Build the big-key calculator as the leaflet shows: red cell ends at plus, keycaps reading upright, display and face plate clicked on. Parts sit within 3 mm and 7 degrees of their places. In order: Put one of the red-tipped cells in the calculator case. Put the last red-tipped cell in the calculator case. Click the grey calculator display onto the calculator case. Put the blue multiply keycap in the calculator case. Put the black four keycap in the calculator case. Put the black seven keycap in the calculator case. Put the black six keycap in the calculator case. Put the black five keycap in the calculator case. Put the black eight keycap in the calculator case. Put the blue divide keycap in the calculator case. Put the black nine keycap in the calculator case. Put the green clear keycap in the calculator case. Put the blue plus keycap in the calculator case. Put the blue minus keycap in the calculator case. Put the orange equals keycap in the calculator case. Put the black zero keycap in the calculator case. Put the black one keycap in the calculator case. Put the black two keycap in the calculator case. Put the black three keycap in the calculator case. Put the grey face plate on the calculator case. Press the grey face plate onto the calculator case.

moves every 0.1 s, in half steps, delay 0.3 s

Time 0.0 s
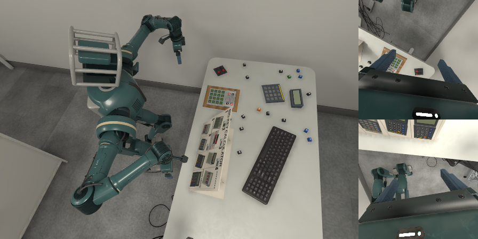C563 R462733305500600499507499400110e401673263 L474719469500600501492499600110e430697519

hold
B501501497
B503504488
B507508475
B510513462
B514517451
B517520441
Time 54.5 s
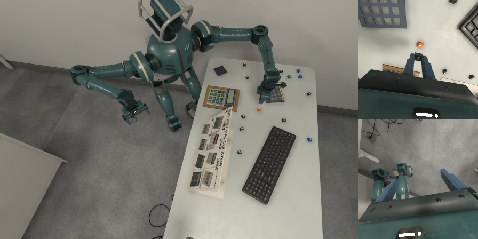C563 R414742376499600500413499451110e350683413 L589761410501600499481499402019e592705487

L394504570502504500500
L396516571502504500500
L398528569502504502500
L409544563502504502500
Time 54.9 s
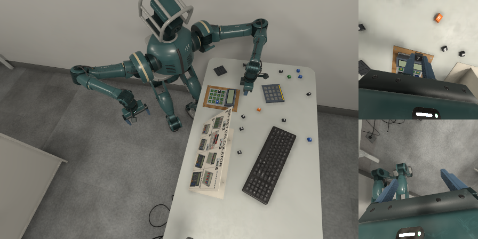C563 R414742376499600500413499451110e350683413 L568758425501600499479499402019e593704496

L423554551502504502500
L451556531
L475548514e501512492
L493530507
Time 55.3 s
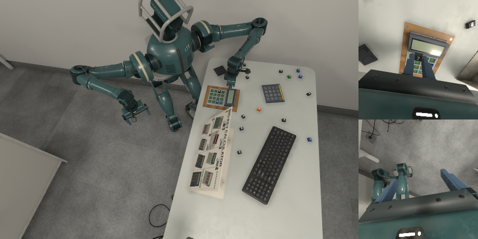C563 R414742376499600500413499451110e350683413 L549765438501600500476500403019e593707497

L498510502
hold
hold
L500516500
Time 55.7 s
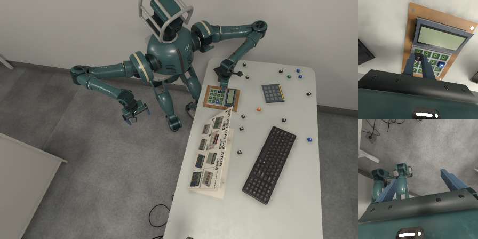C563 R414742376499600500413499451110e350683413 L544773441501600500476500403019e593709496

L500530500
L500532502
L500526500500502500500
L498518500
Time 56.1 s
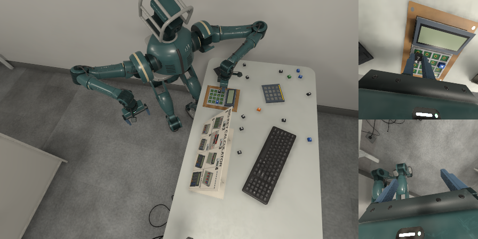C563 R414742376499600500413499451110e350683413 L544776441501600500476500403019e593710495

L498512500500500500515
L500504500500500500506
hold
L500500500
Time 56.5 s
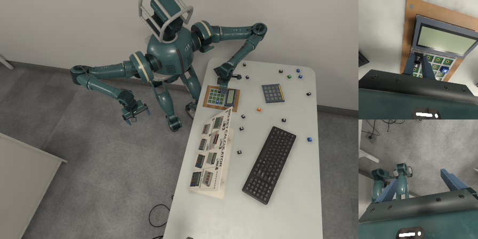C563 R414742376499600500413499451110e350683413 L544781441501600500475500403019e593712495

L500498500
L500484500
L502464500500496500503
L516446501500480498500
L535438499501458496500
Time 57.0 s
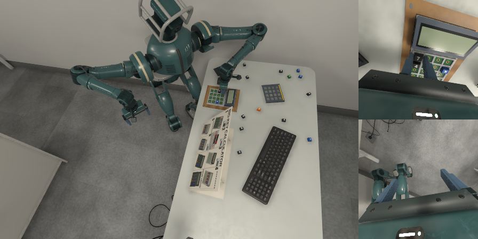C563 R414742376499600500413499451110e350683413 L544780441501600500475500403025e593712495

L563446500501434496500
L585458501501418496500
L598472505501410494500e495494556
L604482508503408494500e494494550
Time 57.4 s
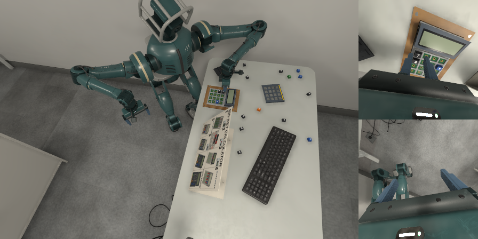C563 R414742376499600500413499451110e350683413 L548769441502600500495500400028e593708501

L607490513503408494500e493500543
L607494515505410495500e494502536
L604496518505410495500
L604500520505410497500
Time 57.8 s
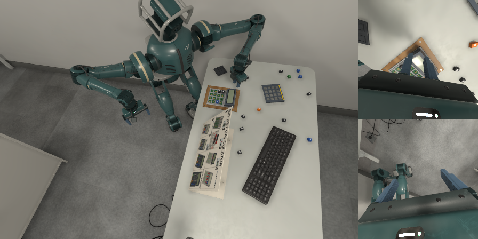C563 R414742376499600500413499451110e350683413 L569764442504600503557500418028e592707512

L603504524507408497500
L601506526506408499500
L597508529506410499500
L594508533506410499500
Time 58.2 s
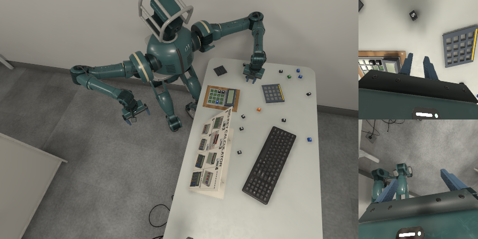C563 R414742376499600500413499451110e350683413 L591763446502600509595501470028e591708516

L592510535506410499500
L589512538504410501500
L587514542504408503500e501498494
L584514546504410503500e502496490
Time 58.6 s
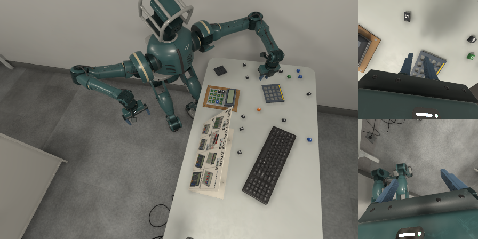C563 R414742376499600500413499451110e350683413 L611765453494599513594501535028e591709517

L581516549504410503500
L578518557502412502500
L575522566502428502500
L566526569502448502500
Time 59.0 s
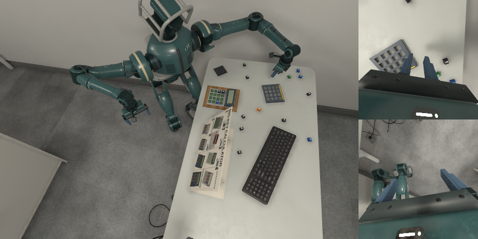C563 R414742376499600500413499451110e350683413 L629768462484598509552501585028e592709515

L546528558500472500500
L528526541
L513516522
L505506507
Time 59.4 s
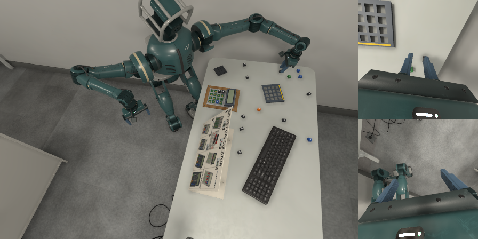C563 R414742376499600500413499451110e350683413 L643772475479598501506500600028e592711514

hold
hold
hold
hold
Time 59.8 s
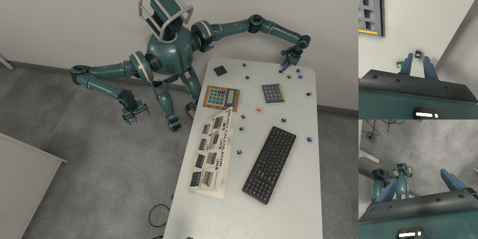C563 R414742376499600500413499451110e350683413 L646775479480598500505501600028e592712514

L498500500
L498500498
hold
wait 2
L498516502
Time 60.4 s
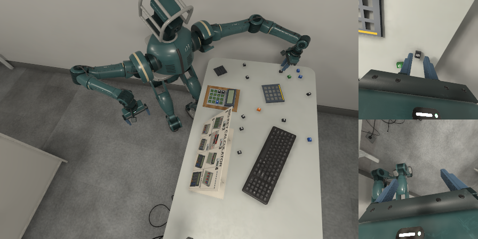C563 R414742376499600500413499451110e350683413 L646775479480598501505501600028e592712514

L497530504
L497532504500502500500
L500526502500502500500
L498518500
L500512500500500500484
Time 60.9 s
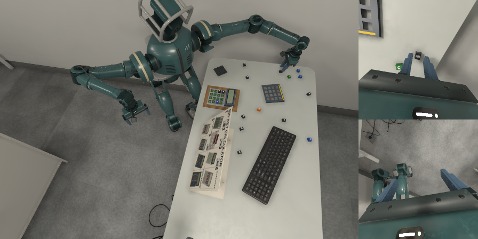C563 R414742376499600500413499451110e350683413 L645779479480598501505501600028e592713514

hold
hold
hold
L500496500
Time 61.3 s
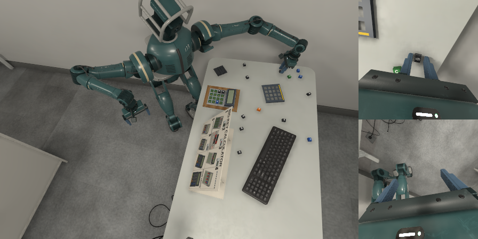C563 R414742376499600500413499451110e350683413 L645782479480598501506501600022e592714514

L497482495500504500500
L490464486500512500500
L472452461500530500500
Re500500500 L451452438502548500500e500480498
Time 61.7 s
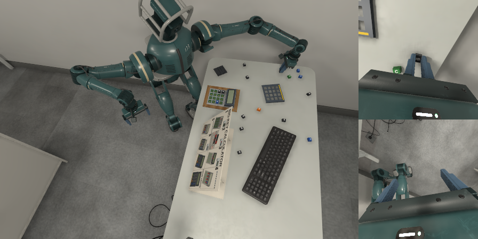C563 R414742376499600500413499451110e350683413 L645782479480598501507500600015e592714514

L432454420502558500500
L420458415500560500500
L414464416500558502500
L409468419500558502500
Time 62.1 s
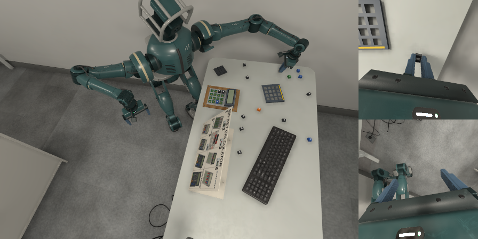C563 R414742376499600500413499451110e350683413 L638773470481598506531500595015e592710514

L403472422500556502500
L400476426500556500500e503484468
L395480433500554500500
L393482437500554502500
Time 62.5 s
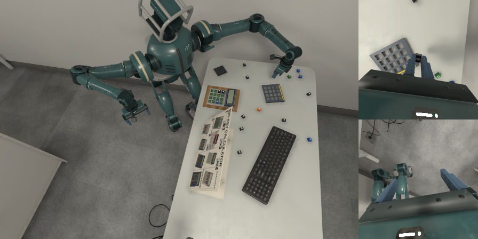C563 R414742376499600500413499451110e350683413 L619765453485598514568500573015e592709510

L387486444500554502500
L385492448500554502500
L382496455500552500500
L381500461500550500500e497486439
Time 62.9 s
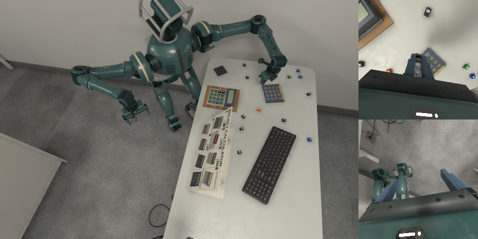C563 R414742376499600500413499451110e350684413 L597761439492598518591499541015e593706502

L379506469500548502500
L376510477500546502500
L375518484500542502500
L378524491500536502500
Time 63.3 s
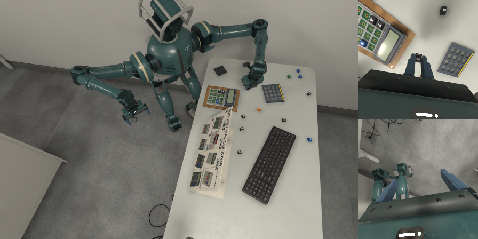C563 R414742376499600500413499451110e350683413 L573760430501598520600499505015e593704489

L387534500500520502500e481506428
L400542507e480508436
L428544509
L458540508502500502500
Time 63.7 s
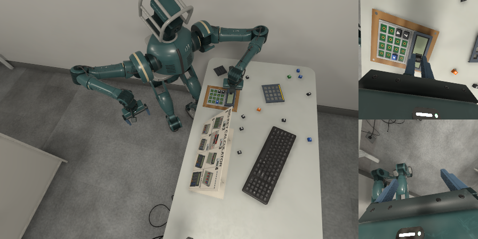C563 R414742376499600500413499451110e350683413 L547764427506598519597499476015e589705474

L483524503
L496510501500500500500
hold
hold
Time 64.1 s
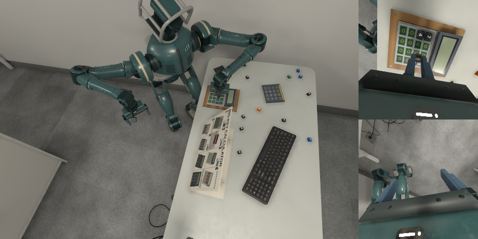C563 R414742376499600500413499451110e350683413 L534773429506598520597499475015e587708467

L500514500
L500528500
L500532502
L500526500
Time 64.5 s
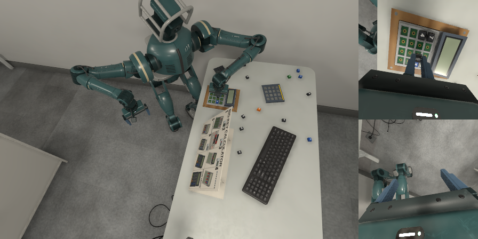C563 R414742376499600500413499451110e350683413 L534773429506598519597499475015e587708466

L500520500
L500512500500500500506
hold
hold
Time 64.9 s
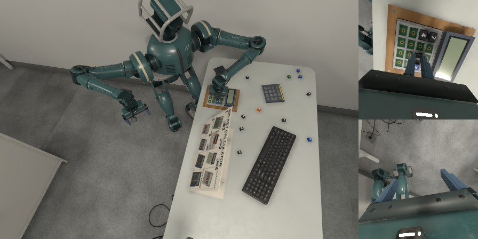C563 R414742376499600500413499451110e350683413 L534779429506598519597499475015e586711466

hold
L502496500
L502482500
L507466505502496500507
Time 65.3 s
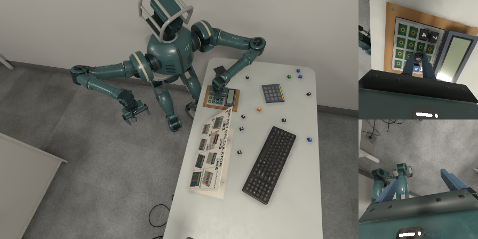C563 R414742376499600500413499451110e350683413 L534780429506598519597499475021e586712466

L534462528506486499500
L567466553514476498500
L590476573518470499500
L601486579518470499500e524492615
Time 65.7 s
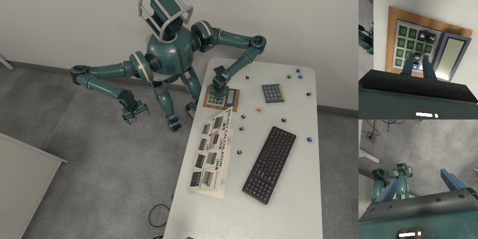C563 R414742376499600500413499451110e350683413 L537775431505598521598499479028e588709470

L602492583518472499500e516496618
L604496583518472499500e505500608
L604500583518472499500
L603502581518472501500
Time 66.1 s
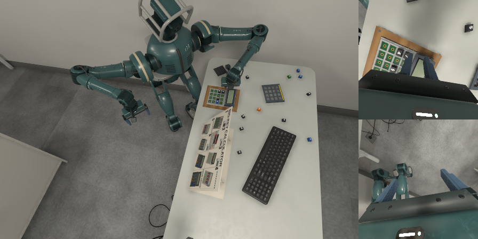C563 R414742376499600500413499451110e350683413 L557771447500594534600500500028e593708493

L597508578518472501500
L590512571518472503500
L566518555514478502500
L543520535510484502500
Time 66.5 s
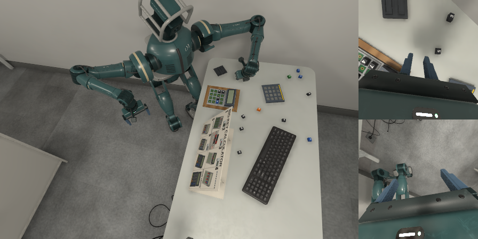C563 R414742376499600500413499451110e350683413 L578771464490589544598500521028e592709512

L522514518506492499500
hold
hold
L500500498500500500500
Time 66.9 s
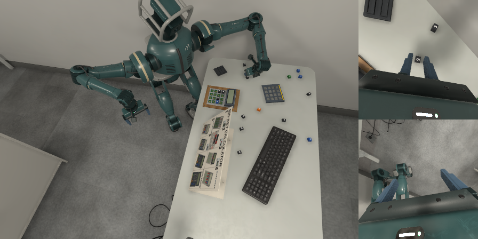C563 R414742376499600500413499451110e350683413 L588775472483585549594500533028e591711517

hold
hold
L498516500500504500500
L498530500500506500500
L498532500500506500500
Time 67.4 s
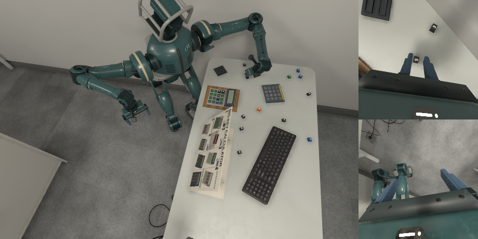C563 R414742376499600500413499451110e350683413 L588775472483585550594500533028e591711517

L500524500500504500500
L500518500
L500512502500500500484
hold
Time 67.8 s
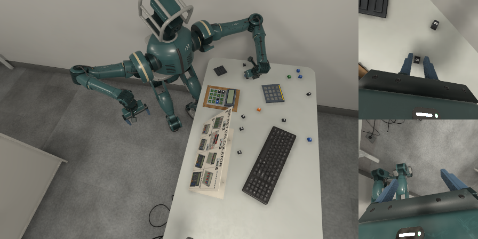C563 R414742376499600500413499451110e350683413 L588780472485585550595500530028e591712516

L500502500
hold
L500496500
L498478500500502500500
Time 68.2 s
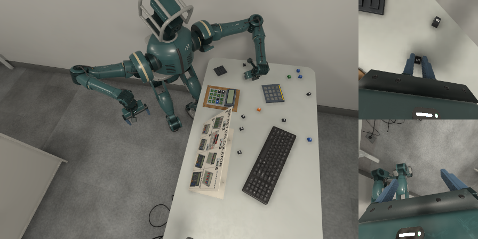C563 R414742376499600500413499451110e350683413 L588782472485585550595500530016e591712515

L493458495500504500500
L471440479500512500500
Re502500500 L445432461500520500500e507480467
L420442445500526500500e512478439
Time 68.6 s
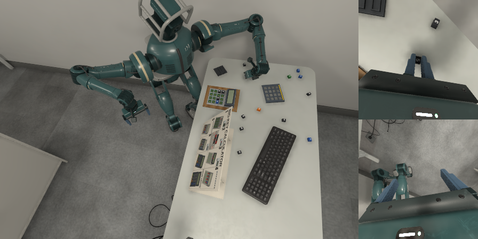C563 R414742376499600500413499451110e350683413 L587778472485585550596500528015e591712516

L405458434502528500500e512480411
L395476431502528502500e507480392
L394486429502528502500e499480378
L394496429500528500500e485472366
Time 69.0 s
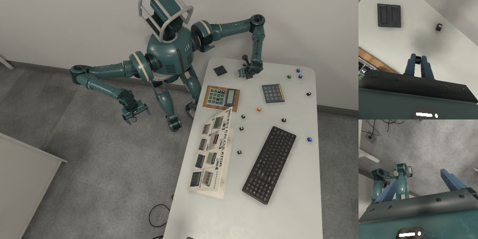C563 R414742376499600500413499451110e350683413 L572766462495585552599499512015e593708504

L394506427500528500500e472478358
L400518430500526502500e460492366
L411528437500526502500
L438538458500520502500
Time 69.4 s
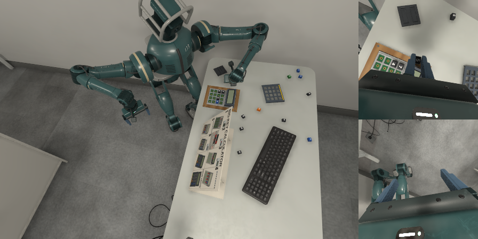C563 R414742376499600500413499451110e350683413 L550764447506585553600498491015e590703477

L464540474498514502500
L487528490
L497512495
hold
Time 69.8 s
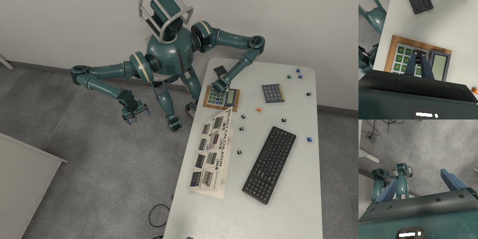C563 R414742376499600500413499451110e350683413 L537771437514585551597499476015e582706458

hold
L500516500
L498530502
L498534502
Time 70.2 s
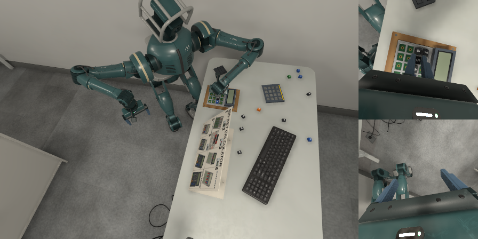C563 R414742376499600500413499451110e350683413 L536773437514585550597499475015e582706458

L500526500
L500518500
L500512500500498500506
hold
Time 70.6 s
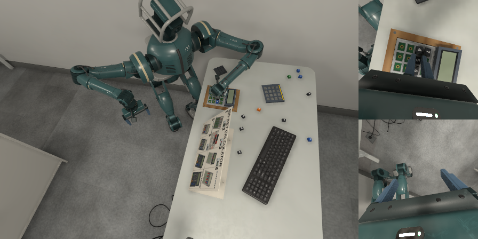C563 R414742376499600500413499451110e350683413 L536779437514585551597499475015e581710457

hold
hold
L500496500
L500482500
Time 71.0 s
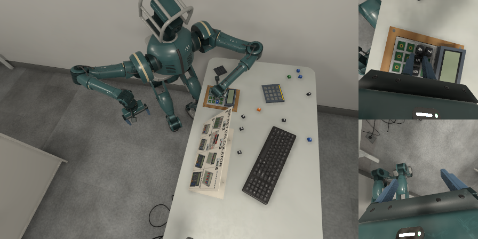C563 R414742376499600500413499451110e350683413 L536780437513585551597499476021e581711457

L503464496498500500511
L517440484494494501500
L534426467487486504500e517456535
L554432440479480505500e516456539
L568450417475476502500
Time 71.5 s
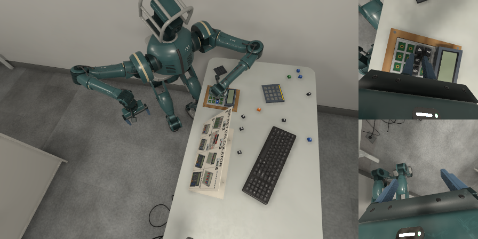C563 R414742376499600500413499451110e350683413 L536775436513586550597499476031e582707459

L570470400473474502500
L568482389473474502500
L561498382474476500500
L554510377474476498500e478502458
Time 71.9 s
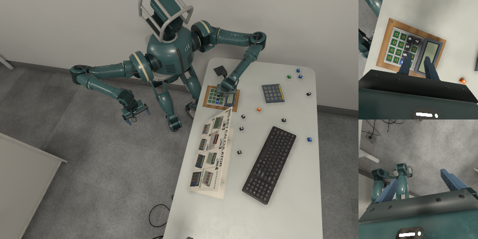C563 R414742376499600500413499451110e350683413 L548762423504593538600500492032e585701465

L546522374474476496500
L538530374475476494500
L526544383475478494500
L518552398477480494500
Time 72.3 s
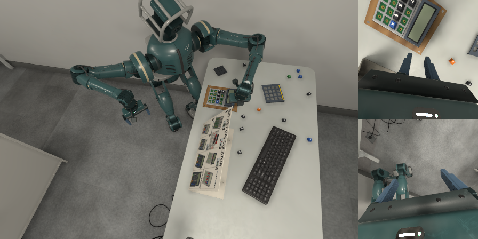C563 R414742376499600500413499451110e350683413 L560762398497598520600501510032e581702457

L509554431483486495500
L502548460488490496500
L499530484492496497500
hold
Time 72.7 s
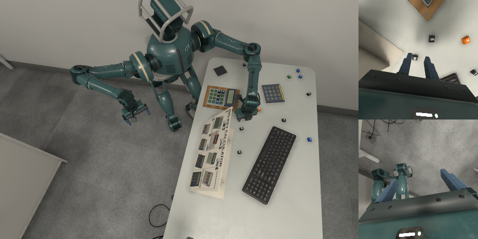C563 R414742376499600500413499451110e350683413 L565771376498600505597500525032e574709447

hold
hold
L500516498
L500528500e497508493
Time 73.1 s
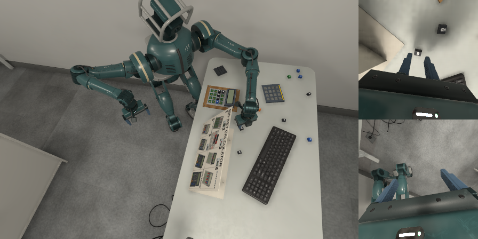C563 R414742376499600500413499451110e350683413 L565776373500600501596500528032e573711446

L498532500
L498524500
L500518500
L500512500500500500484
